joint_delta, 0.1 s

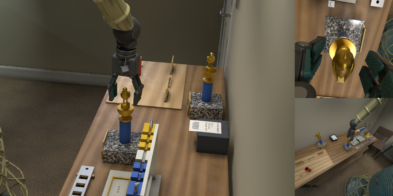R joints 152 33 -2 124 127 35 153, 579 -393 224, -1 0 -100, -82 57 1, 70. Torso joints 732. Camera 192 -1682 940, 30 83 -47, 95 -32 4

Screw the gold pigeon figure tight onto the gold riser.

R509501501501505509497500
